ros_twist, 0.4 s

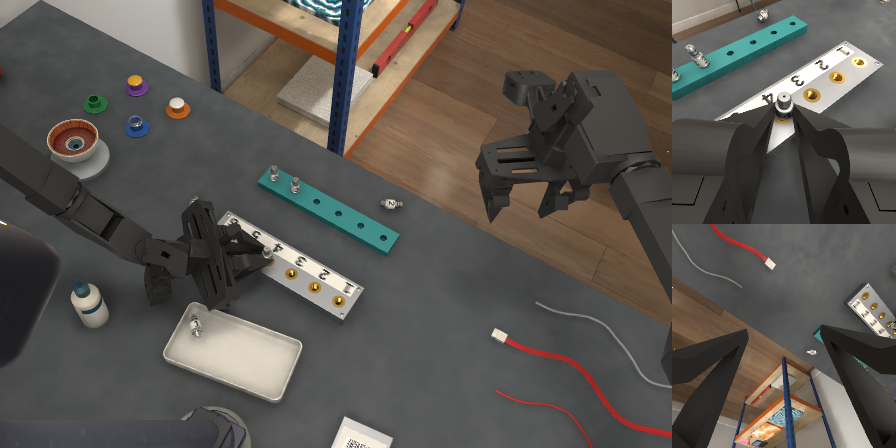R 375 -227 215, -3 4 -100, -58 81 6, 66. L 263 68 40, 59 -53 -61, -71 -70 -8, 15. Camera -163 -172 882, 52 17 -84, 41 -91 8

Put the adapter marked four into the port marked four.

right_twist: {linear: {x: 0.000, y: 0.000, z: 0.001}, angular: {x: 0.00, y: 0.00, z: 0.00}}
right_gripper: {position: 0.066}
left_twist: {linear: {x: 0.000, y: -0.001, z: -0.006}, angular: {x: 0.00, y: 0.00, z: 0.00}}
left_gripper: {position: 0.011}
